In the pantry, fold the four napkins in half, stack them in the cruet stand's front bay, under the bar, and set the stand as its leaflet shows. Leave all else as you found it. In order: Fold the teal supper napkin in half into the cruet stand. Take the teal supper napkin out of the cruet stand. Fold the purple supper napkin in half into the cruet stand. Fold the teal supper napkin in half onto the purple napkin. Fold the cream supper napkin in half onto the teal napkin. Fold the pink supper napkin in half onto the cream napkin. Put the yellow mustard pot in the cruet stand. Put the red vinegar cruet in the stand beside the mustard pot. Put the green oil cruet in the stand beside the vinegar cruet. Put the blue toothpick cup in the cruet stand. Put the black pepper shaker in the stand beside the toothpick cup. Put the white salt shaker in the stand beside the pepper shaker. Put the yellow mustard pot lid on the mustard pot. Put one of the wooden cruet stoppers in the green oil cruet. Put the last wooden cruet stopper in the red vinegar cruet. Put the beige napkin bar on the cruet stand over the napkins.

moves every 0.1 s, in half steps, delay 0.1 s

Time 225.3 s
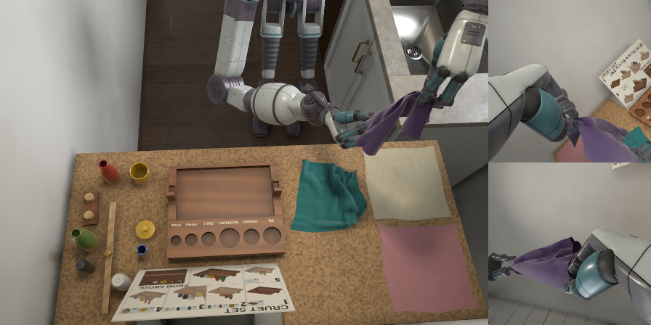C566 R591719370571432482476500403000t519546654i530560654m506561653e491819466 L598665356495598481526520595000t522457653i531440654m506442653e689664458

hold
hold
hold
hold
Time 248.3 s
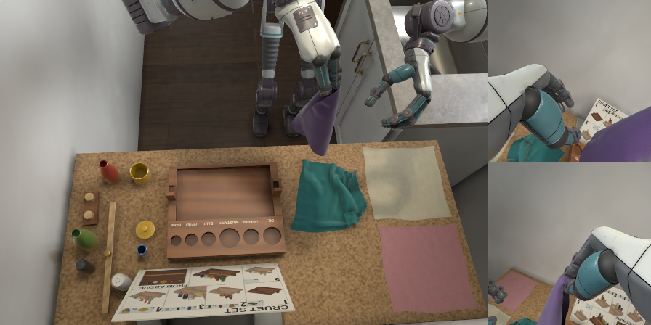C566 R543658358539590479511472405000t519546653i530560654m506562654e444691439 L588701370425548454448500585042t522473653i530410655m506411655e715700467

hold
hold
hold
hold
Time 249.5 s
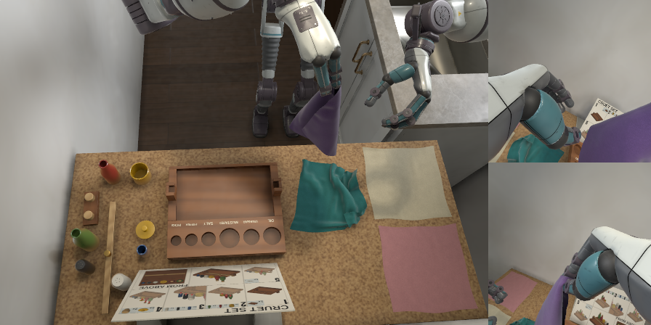C566 R543658358539590479511472405000t519546653i530560654m506562654e444691439 L588701370425548454448500585042t522473653i530410655m506411655e715700467

hold
hold
hold
hold
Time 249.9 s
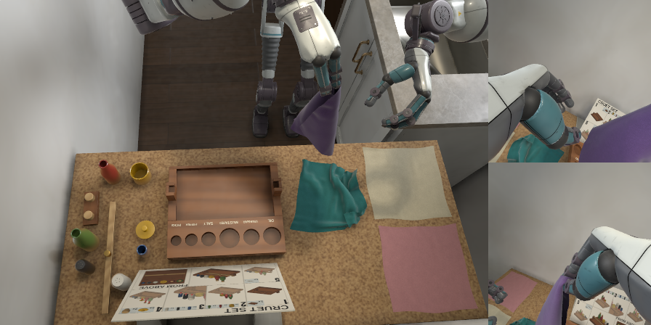C566 R543658358539590479511472405000t519546653i530560654m506562654e444691439 L588701370425548454448500585042t522473653i530410655m506411655e715700467

hold
hold
hold
hold
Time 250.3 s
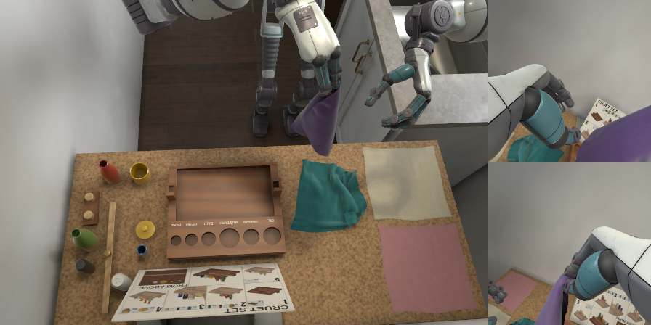C566 R543658358539590479511472405000t519546653i530560654m506562654e444691439 L588701370425548454448500585042t522473653i530410655m506411655e715700467

hold
hold
hold
hold
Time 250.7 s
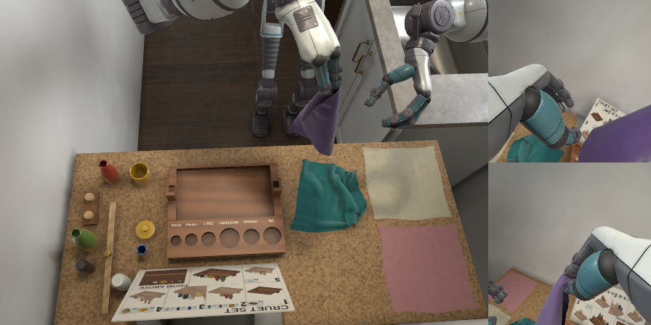C566 R543658358539590479511472405000t519546653i530560654m506562654e444691439 L588701370425548454448500585042t522473653i530410655m506411655e715700467

hold
hold
hold
hold
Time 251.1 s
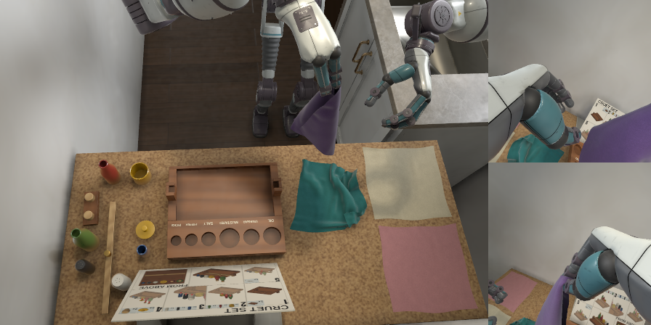C566 R543658358539590479511472405000t519546653i530560654m506562654e444691439 L588701370425548454448500585042t522473653i530410655m506411655e715700467

hold
hold
hold
hold
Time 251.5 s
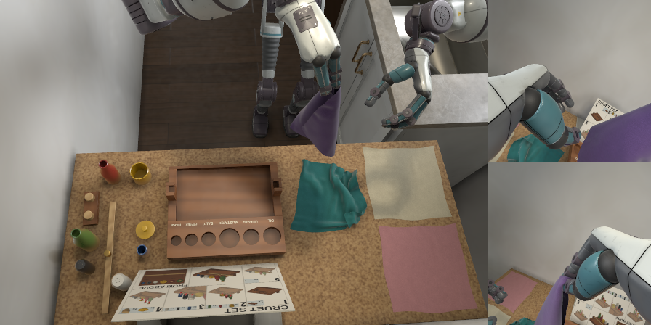C566 R543658358539590479511472405000t519546653i530560654m506562654e444691439 L588701370425548454448500585042t522473653i530410655m506411655e715700467

hold
hold
hold
hold
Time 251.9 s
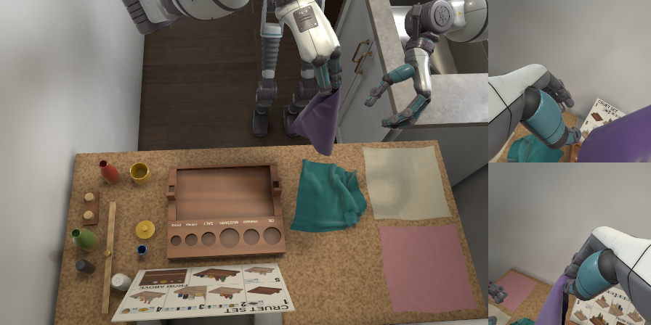C566 R543658358539590479511472405000t519546653i530560654m506562654e444691439 L588701370425548454448500585042t522473653i530410655m506411655e715700467

hold
hold
hold
hold
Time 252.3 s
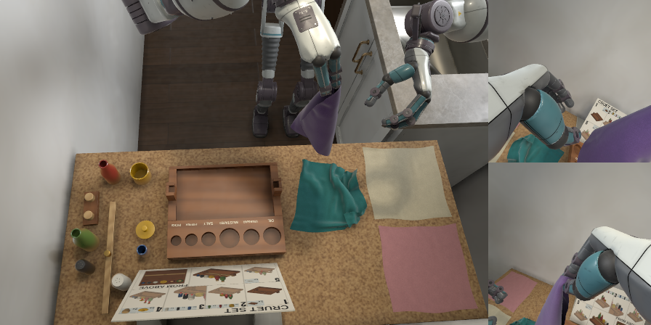C566 R543658358539590479511472405000t519546653i530560654m506562654e444691439 L588701370425548454448500585042t522473653i530410655m506411655e715700467

hold
hold
hold
hold
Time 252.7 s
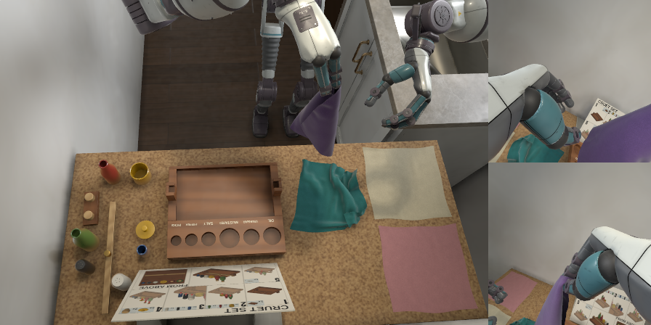C566 R543658358539590479511472405000t519546653i530560654m506562654e444691439 L588701370425548454448500585042t522473653i530410655m506411655e715700467

hold
hold
hold
R500500500499498502500
R500500500495494503500
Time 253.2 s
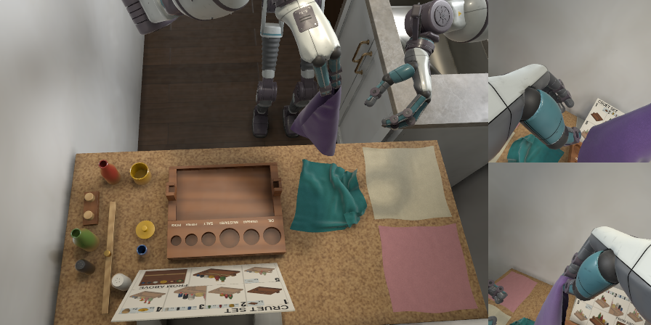C566 R543658358538590478512472405000t519546653i530560654m506562654e444691439 L588701370425548454448500585042t522473653i530410655m506411655e715700467

R498498499491490506500
R496498499490486509500
R496498499486480512500
R496500499483476515500
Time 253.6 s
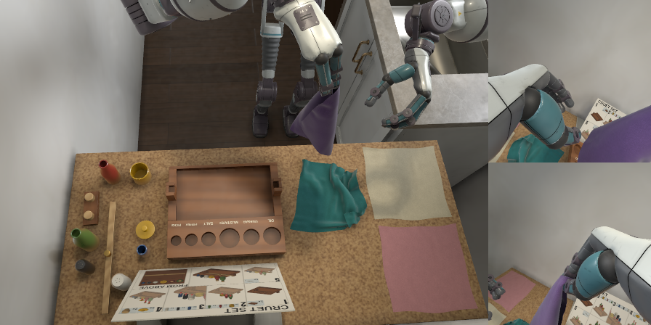C566 R543658358535591475524466409000t518546653i530559654m506562654e443692439 L588701370425548454448500585042t522473653i530410655m506411655e715700467

R496498499481474515500e489504507
R496498499481474515500
R494498500481474515500
R494500500481474515500
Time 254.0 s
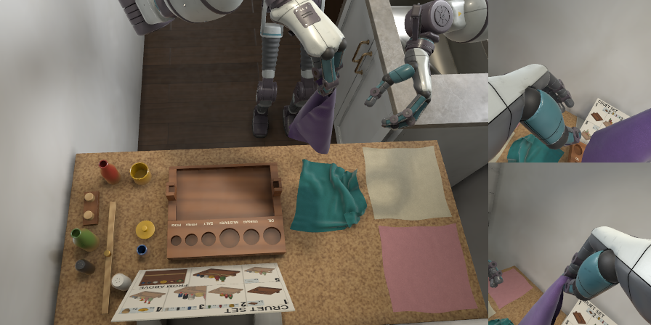C566 R541657358529591469544459420000t518546653i530559654m506562654e441694440 L588701370425548454448500585042t522473653i530410655m506411655e715700467

R493498498481474515500
R493498498482476517500
R493498498481476515500
R494498500481474515500
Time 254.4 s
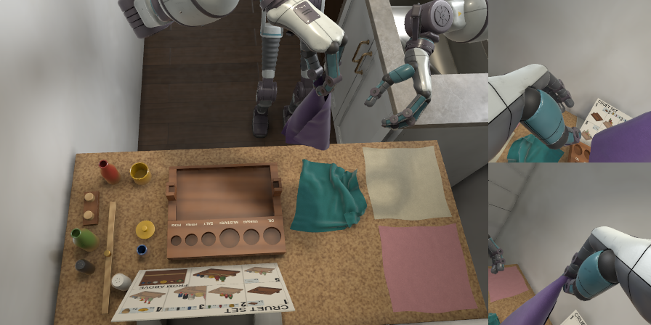C566 R540657357524589461563455436000t518546653i530559654m506562654e441696440 L588701370425548454448500585042t522473653i530410655m506411655e715700467

R494500500481474515500
R494500500482474517500
R494500500482474517500
R493498498482474517500
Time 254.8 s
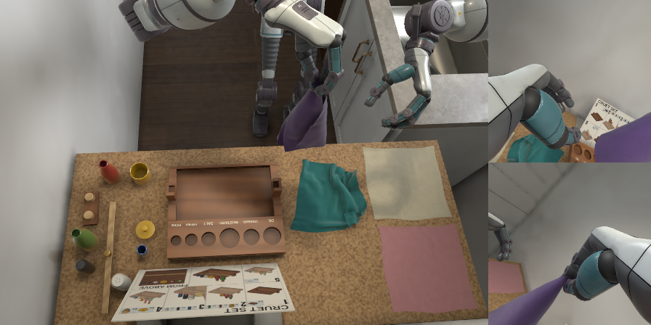C566 R538657357521586453578457456000t518546653i530559654m506562654e441699439 L588701370425548454448500585042t522473653i530410655m506411655e715700467

R493500498481474515500
R494500500481474515500e501506498
R494500500482476517500
R494498500482476517500
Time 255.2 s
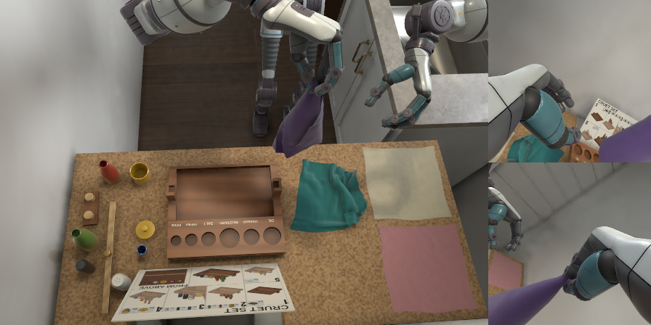C566 R537656356520581446590462477000t517546653i530559653m506562654e441700439 L588700370425548454448500585042t522473653i530410655m506411655e715700467

R494500500484474517500
R493500498482474517500
R493500498482474517500
R493500498481474515500
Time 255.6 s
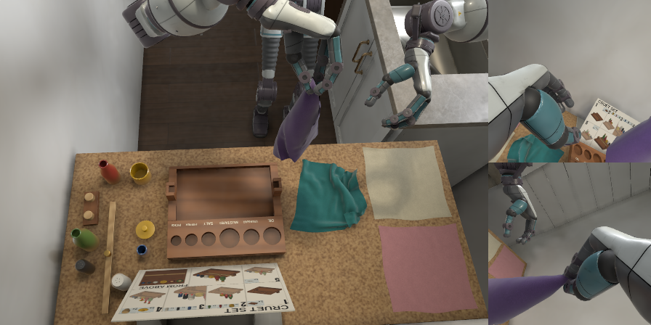C566 R536656355522576439596472499000t517546653i530559653m506562654e443701437 L588701370425548454448500585042t522473653i530410655m506411655e715700467

R491498498481474515500
R491500498484476517500e507496494
R494500500485480514500e505494497
R496500499488484511500
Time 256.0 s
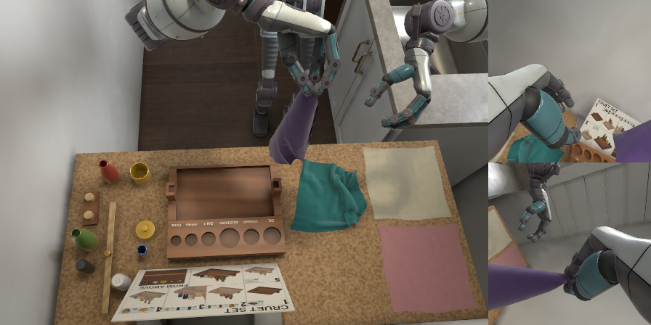C566 R534656355525571434597484519000t517546653i530559653m506562654e445701436 L588701370425548454448500585042t522473653i530410655m506411655e715700467

R498500499492488508500
R498500499495492505500
hold
hold
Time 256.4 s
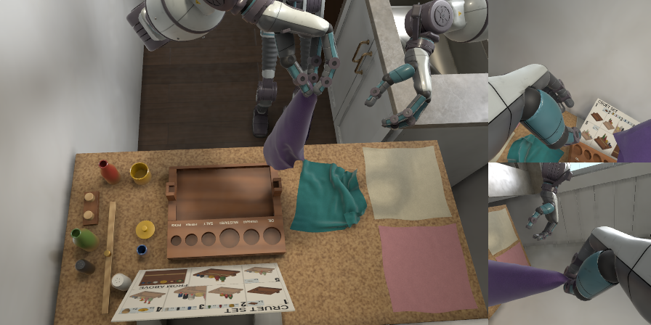C566 R534656355526569432596489526000t517546653i530559653m506562654e446701435 L588701370425548454448500585042t522473653i530410655m506411655e715700467

hold
hold
hold
hold
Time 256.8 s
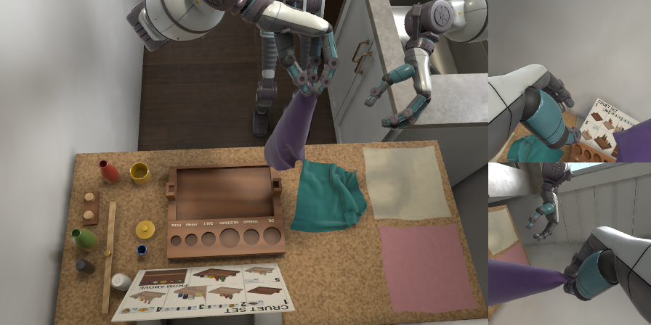C566 R534656355526569432596489526000t517546653i530559653m506562654e446701435 L588701370425548454448500585042t522473653i530410655m506411655e715700467

hold
hold
hold
hold
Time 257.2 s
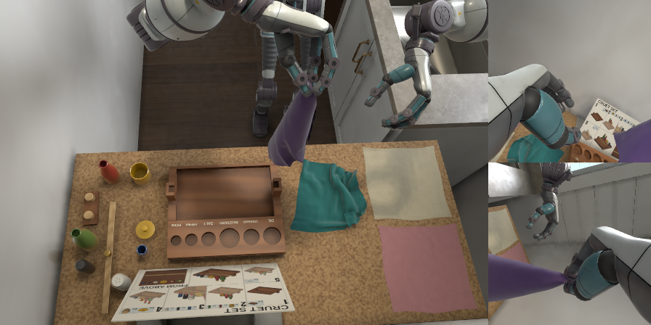C566 R534656355526569432596489526000t517546653i530559653m506562654e446701435 L588701370425548454448500585042t522473653i530410655m506411655e715700467

hold
hold
hold
hold
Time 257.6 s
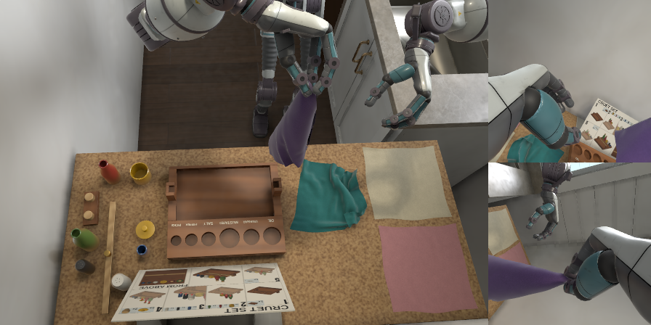C566 R534656355526569432596489526000t517546653i530559653m506562654e446701435 L588701370425548454448500585042t522473653i530410655m506411655e715700467

hold
hold
hold
hold
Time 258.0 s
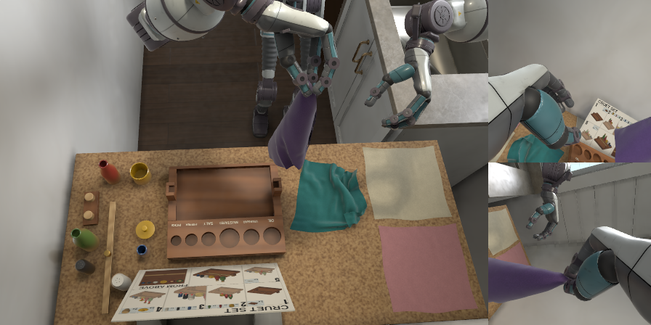C566 R534656355526569432596489526000t517546653i530559653m506562654e446701435 L588701370425548454448500585042t522473653i530410655m506411655e715700467

hold
hold
hold
hold
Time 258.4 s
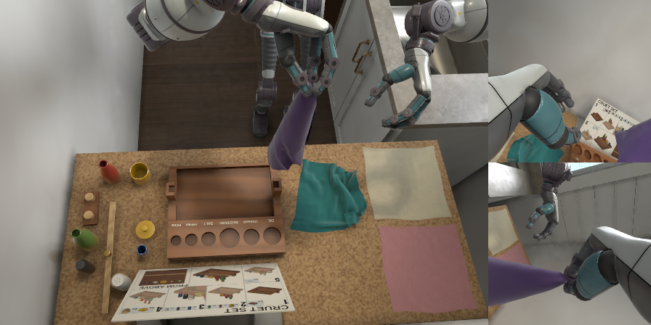C566 R534656355526569432596489526000t517546653i530559653m506562654e446701435 L588701370425548454448500585042t522473653i530410655m506411655e715700467

hold
hold
hold
hold
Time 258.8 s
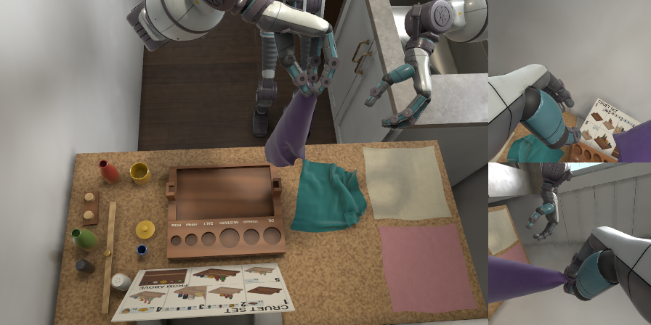C566 R534656355526569432596489526000t517546653i530559653m506562654e446701435 L588701370425548454448500585042t522473653i530410655m506411655e715700467

hold
hold
hold
hold
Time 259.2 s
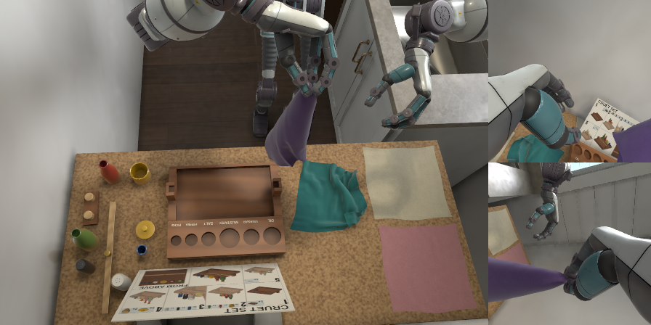C566 R534656355526569432596489526000t517546653i530559653m506562654e446701435 L588701370425548454448500585042t522473653i530410655m506411655e715700467

hold
hold
hold
hold
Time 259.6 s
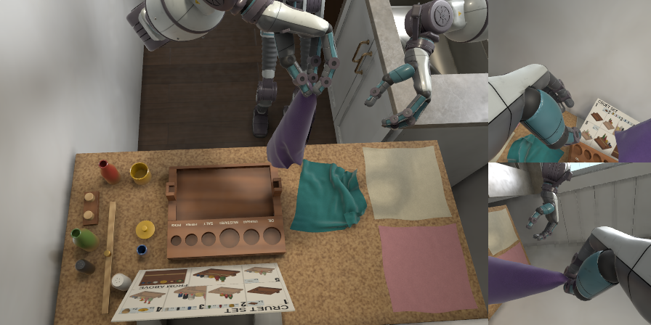C566 R534656355526569432596489526000t517546653i530559653m506562654e446701435 L588701370425548454448500585042t522473653i530410655m506411655e715700467

hold
hold
hold
hold
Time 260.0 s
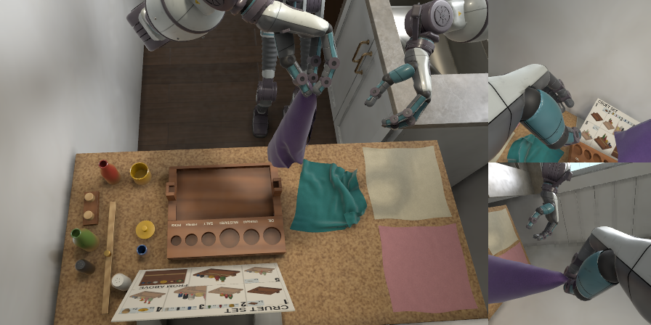C566 R534656355526569432596489526000t517546653i530559653m506562654e446701435 L588701370425548454448500585042t522473653i530410655m506411655e715700467

hold
hold
hold
hold
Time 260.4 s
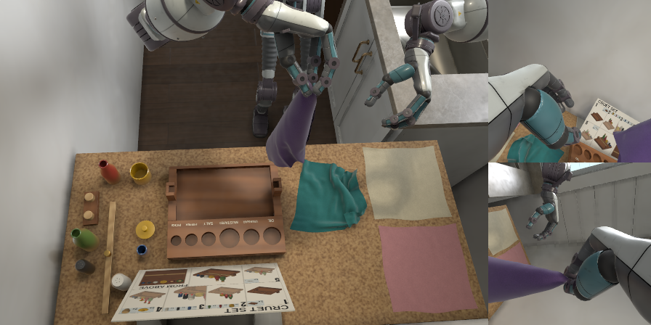C566 R534656355526569432596489526000t517546653i530559653m506562654e446701435 L588701370425548454448500585042t522473653i530410655m506411655e715700467

hold
hold
hold
hold
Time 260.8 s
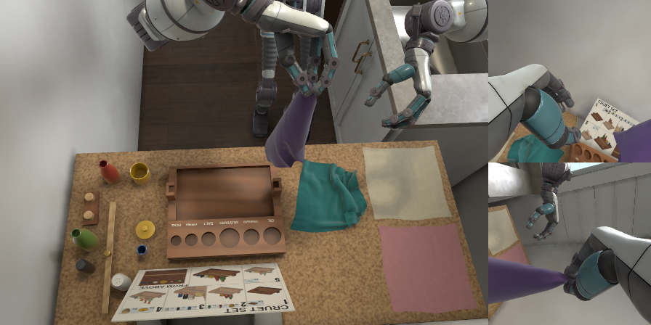C566 R534656355526569432596489526000t517546653i530559653m506562654e446701435 L588701370425548454448500585042t522473653i530410655m506411655e715700467

hold
hold
hold
hold
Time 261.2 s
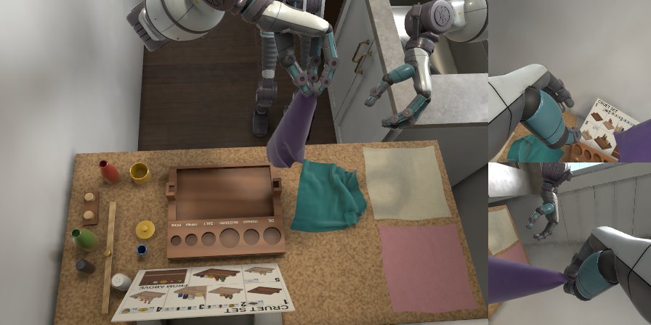C566 R534656355526569432596489526000t517546653i530559653m506562654e446701435 L588701370425548454448500585042t522473653i530410655m506411655e715700467

hold
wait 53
L496496499499502502500t500498500i500502500m500502500
L491492496499506504500i500501500m500501500
L484484494498510509500t500494499i500504499m500502499
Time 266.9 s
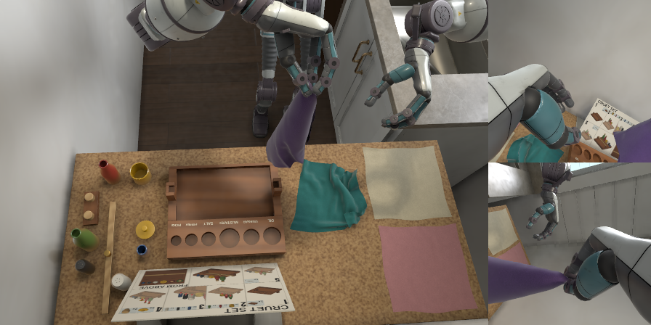C566 R534656355526569432596489526000t517546653i530559653m506562654e446701435 L587700370424547455449500586040t522472653i530411655m506412655e715701467

L479476491497514511500t500499500i500502500m500502500
L470470487495520514500t500496500i500503500m500502500e496506493
L465464484496524517500t500501500i500499500m500500501e493506489
L461460483495526520500t500501500i500500501e493506487
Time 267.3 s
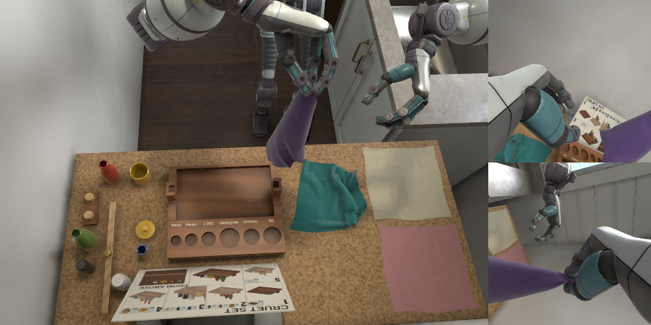C566 R534656355526569432596489526000t517546653i530559653m506562654e446701435 L582695368416539463459498591034t522469653i530414654m506414654e714702465

L461460483495526520500i500499500
L461460483495526520500
L459458484495526520500
R500500500 L459458484495526520500
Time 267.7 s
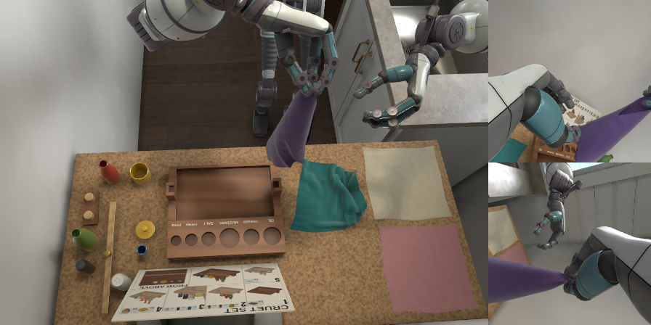C566 R534656355526569432596489526000t517546653i530559653m506562654e446701435 L573686365406526479478497597036t522470653i530413654m506413655e710703461

L459462484495526520500e477500475
L467468484494522518500i500501500e480496478
L474474486496518516500
L483480490497512511500
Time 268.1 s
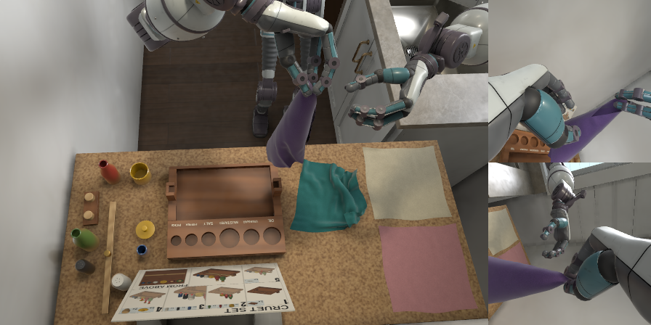C566 R534656355526569432596489526000t517546653i530559653m506562654e446701435 L564677363401514495495499600036t522470653i530414654m506413655e706702455

L488488495498508507500
hold
L498498500
hold
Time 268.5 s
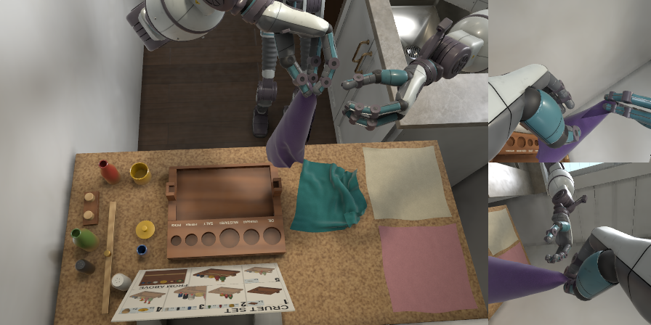C566 R534656355526569432596489526000t517546653i530559653m506562654e446701435 L562675362400510500500500600036t522470653i530414654m506413655e704702454

hold
hold
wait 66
L496496499500502502500
L491494496500504502500
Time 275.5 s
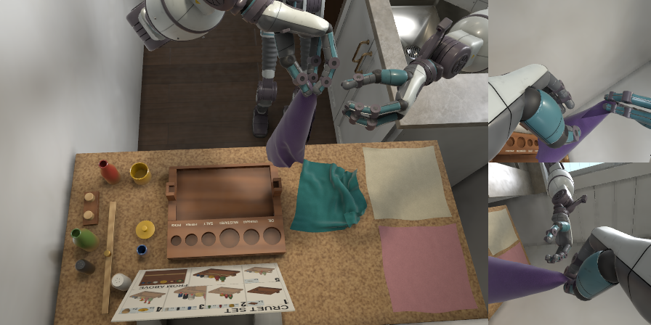C566 R534656355526569432596489526000t517546653i530559653m506562654e446701435 L562675362400510500500500600036t522470653i530414654m506413655e704703454

L484490494500506502500
L477486491501508504500
L465482492501510506500
L459480492501510504500
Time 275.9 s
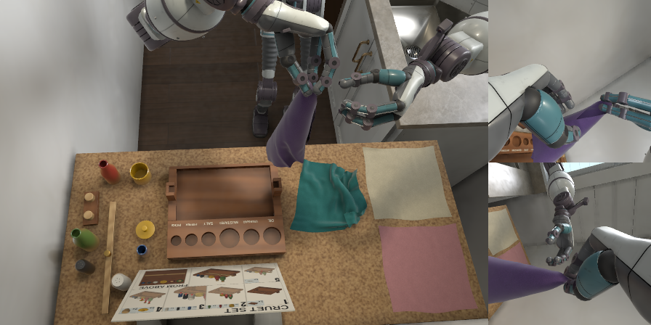C566 R534656355526569432596489526000t517546653i530559653m506562654e446701435 L558672361400507505505499600036t522470653i530414654m506413655e700704449

L451484496501508504500e465496470
L452488498e469486477
L449492503499502502500e470480479
R500496502498500500500 L452490506e473474484
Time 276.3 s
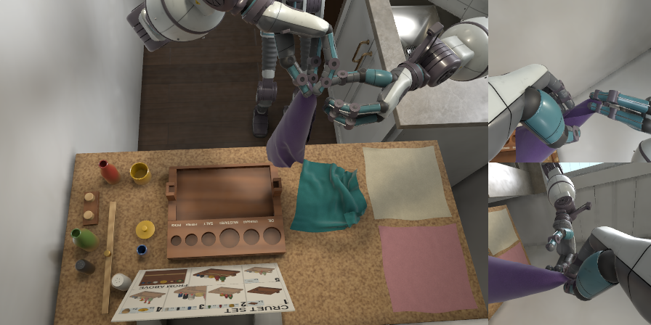C566 R534656355526569432596489526000t517546653i530559653m506562654e446701435 L548669360401505510510499599036t522470653i530414654m506413655e693702443

L463504509e484472494
L476506512
L489510513
R502502500 L495510512
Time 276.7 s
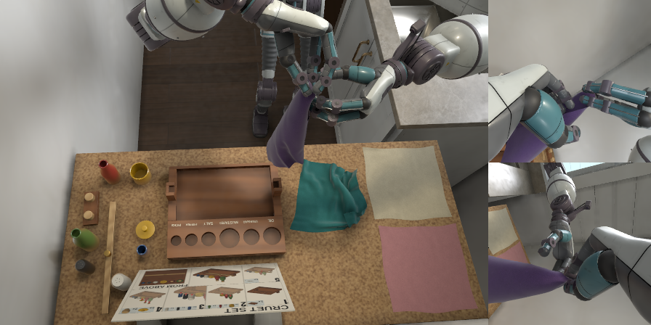C566 R533656355526569432596489526000t517546653i530559653m506562654e446701435 L541669362401505511511500599036t522470653i530414654m506413655e690698443

hold
L498502500
hold
hold
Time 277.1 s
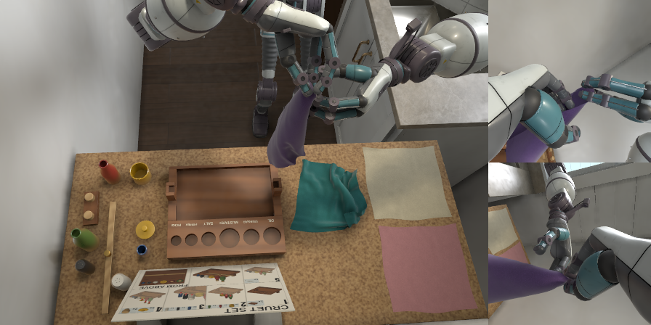C566 R534656355526569432596489526000t517546653i530559653m506562654e446701435 L541670363401505510510500599036t522470653i530414654m506413655e691698443

hold
hold
hold
hold
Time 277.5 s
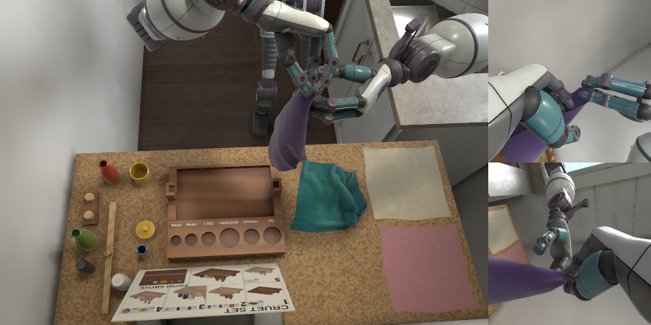C566 R534656355526569432596489526000t517546653i530559653m506562654e446701435 L541670363401505510510500599036t522470653i530414654m506413655e691698443

hold
hold
hold
hold
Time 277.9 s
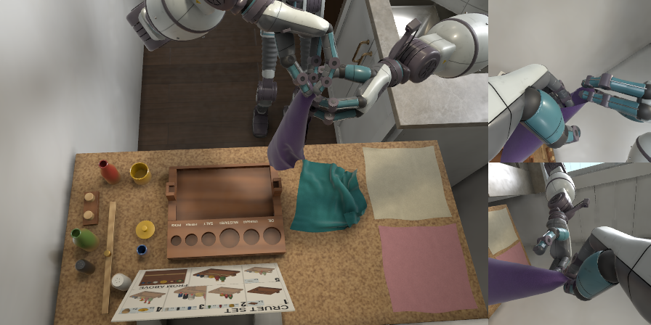C566 R534656355526569432596489526000t517546653i530559653m506562654e446701435 L541670363401505510510500599036t522470653i530414654m506413655e691698443

hold
hold
hold
hold
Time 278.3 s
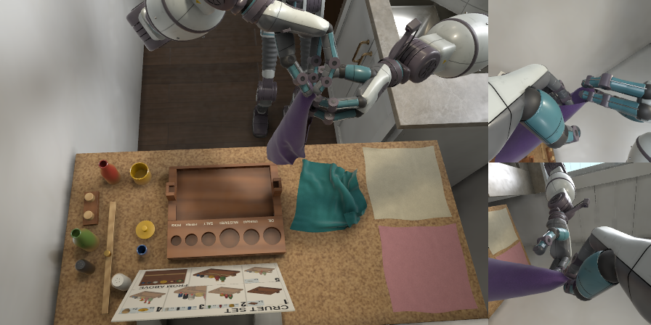C566 R534656355526569432596489526000t517546653i530559653m506562654e446701435 L541670363401505510510500599036t522470653i530414654m506413655e691698443

hold
hold
hold
hold
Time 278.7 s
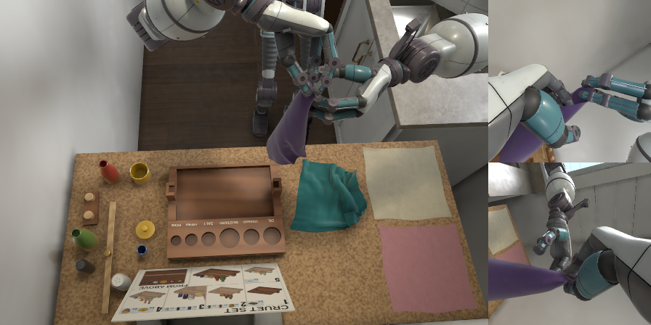C566 R534656355526569432596489526000t517546653i530559653m506562654e446701435 L541670363401505510510500599036t522470653i530414654m506413655e691698443

hold
hold
hold
hold
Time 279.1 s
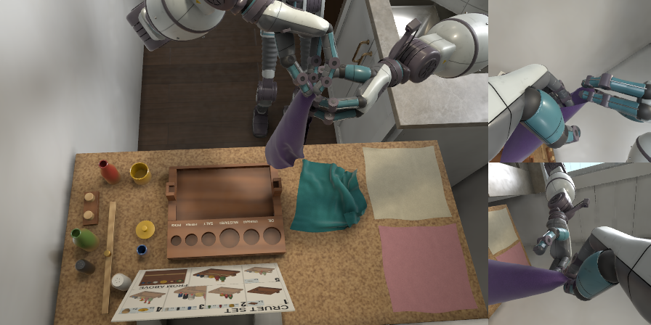C566 R534656355526569432596489526000t517546653i530559653m506562654e446701435 L541670363401505510510500599036t522470653i530414654m506413655e691698443

hold
hold
hold
hold
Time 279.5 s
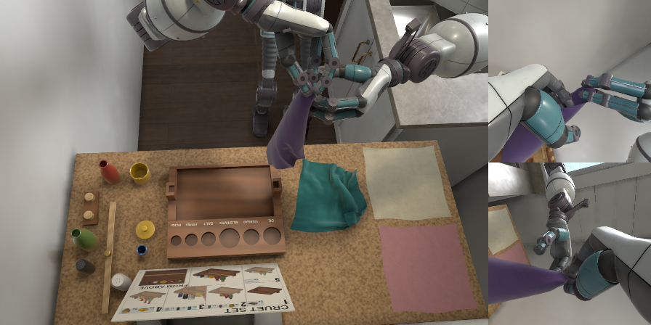C566 R534656355526569432596489526000t517546653i530559653m506562654e446701435 L541670363401505510510500599036t522470653i530414654m506413655e691698443

hold
hold
hold
hold
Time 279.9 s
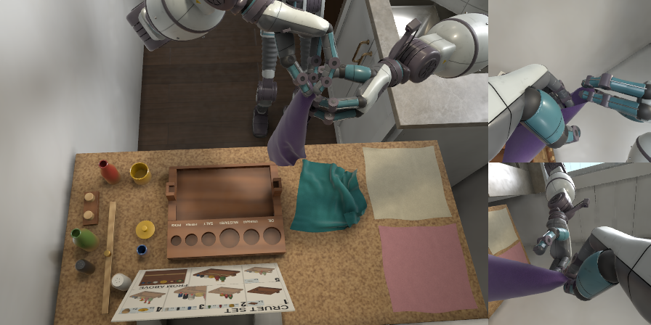C566 R534656355526569432596489526000t517546653i530559653m506562654e446701435 L541670363401505510510500599036t522470653i530414654m506413655e691698443

hold
hold
hold
hold
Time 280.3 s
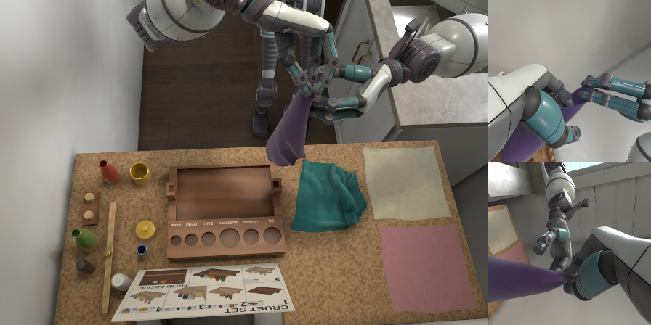C566 R534656355526569432596489526000t517546653i530559653m506562654e446701435 L541670363401505510510500599036t522470653i530414654m506413655e691698443

hold
hold
hold
hold
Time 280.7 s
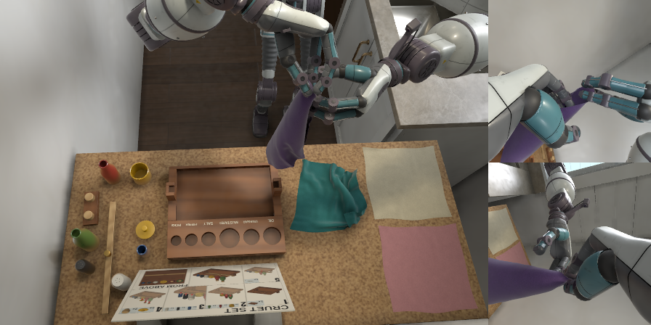C566 R534656355526569432596489526000t517546653i530559653m506562654e446701435 L541670363401505510510500599036t522470653i530414654m506413655e691698443

hold
hold
hold
hold
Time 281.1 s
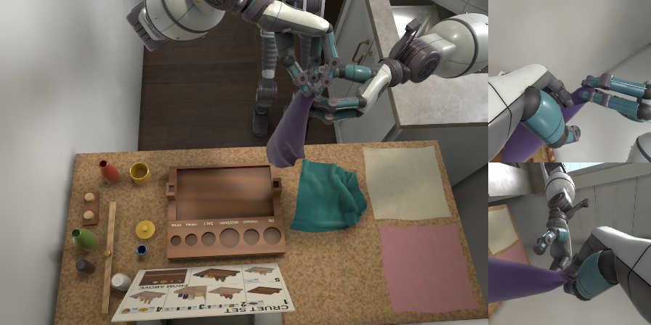C566 R534656355526569432596489526000t517546653i530559653m506562654e446701435 L541670363401505510510500599036t522470653i530414654m506413655e691698443

hold
hold
hold
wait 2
L500506502
